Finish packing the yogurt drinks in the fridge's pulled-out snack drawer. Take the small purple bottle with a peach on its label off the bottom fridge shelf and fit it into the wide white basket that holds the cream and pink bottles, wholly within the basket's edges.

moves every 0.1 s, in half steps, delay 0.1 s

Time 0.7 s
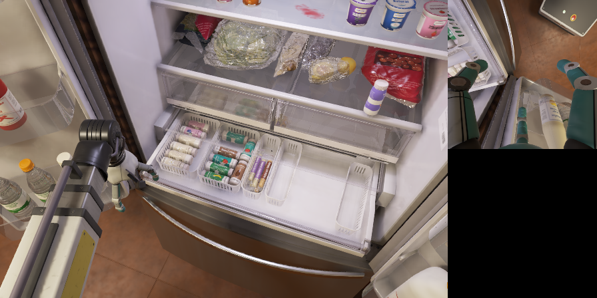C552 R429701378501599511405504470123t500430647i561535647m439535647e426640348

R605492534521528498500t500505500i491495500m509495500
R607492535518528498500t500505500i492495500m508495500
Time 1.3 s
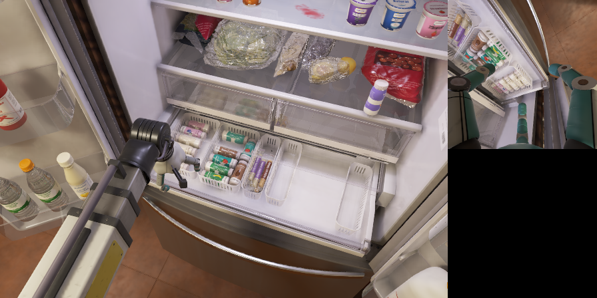C552 R462699389508595530400508501098t500442647i549528647m451528647e449640347

R606486530518526495500t500499500i501501500m499501500
R607484528518524495500t500501500i501501500m499501500
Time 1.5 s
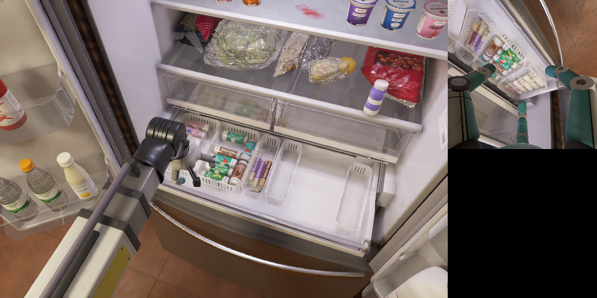C552 R473697392512593535401509510094t500441647i546526647m454526647e456640348

R607482525519522494500t500504500i502501500m498501500
R605480524519522494500
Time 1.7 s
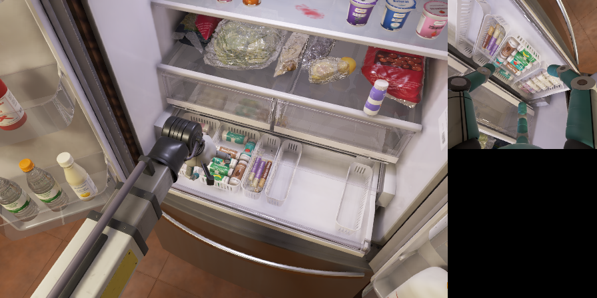C552 R484696395517590539402510519095t500442647i547527647m453527647e463640348

R605480524519522494500
R606478522520522492500
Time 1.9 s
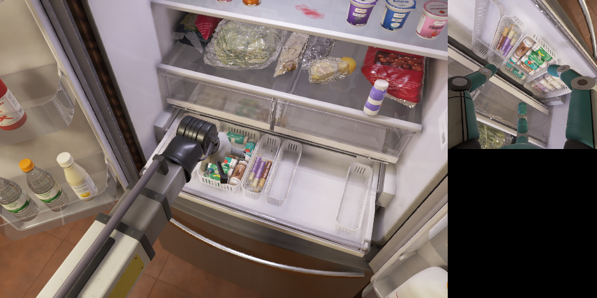C552 R495694397522587544404510527096t500444647i548528647m452528647e470640349

R607478521522520493500
R607476518522520493500
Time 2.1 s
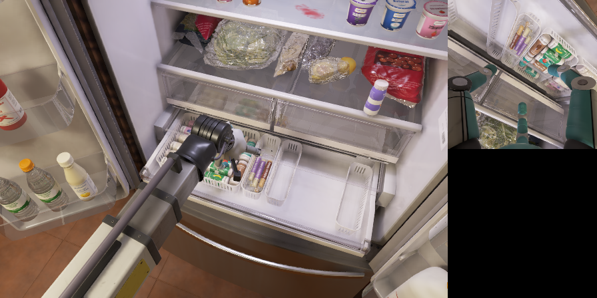C552 R506691400527583548407510535096t500444647i548528647m452528647e477640349

R605472517521520490500
R605468517521518490500
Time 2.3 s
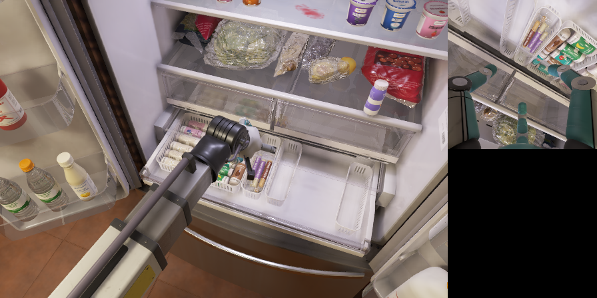C552 R517689402532579552410509542096t500444647i548528647m452528647e484640349

R603466516521518490500
R605466514521518490500
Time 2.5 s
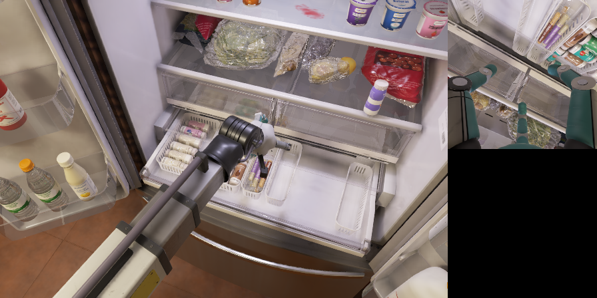C552 R528685404538574556413509548096t500444647i549528647m451528647e490640349

R603462513522516489500
R602460510524516487500
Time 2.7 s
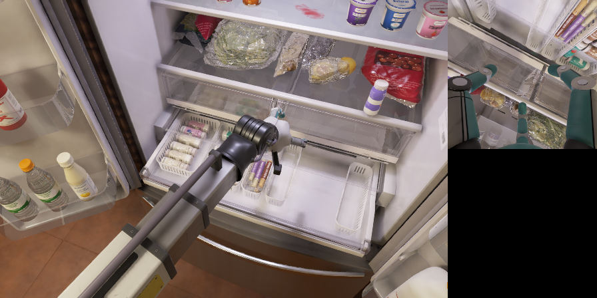C552 R539682405544568558416508554096t500444647i549528647m451528647e496640349

R602458507524516487500
R602456507524514487500
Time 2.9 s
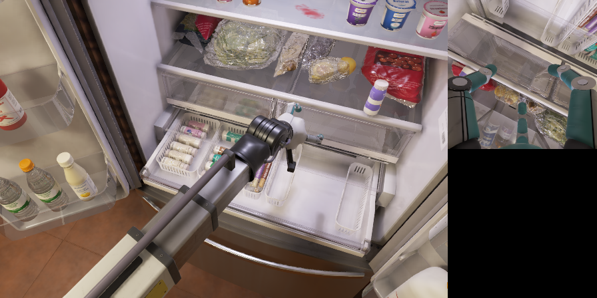C552 R550678406550561561420507559096t500444647i549528647m451528647e503640349

R600454506526514487500
R600450503526514487500
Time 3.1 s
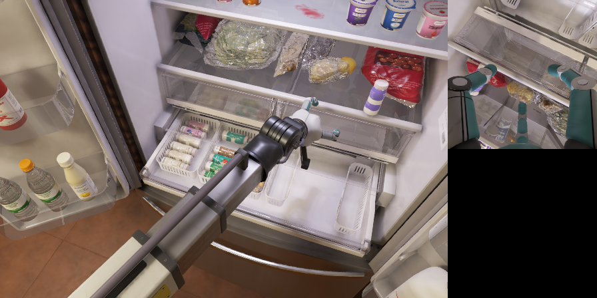C552 R561673407555554564423505563096t500444647i549528647m451528647e509640349

R589452501524512487500
R579456499519510486500
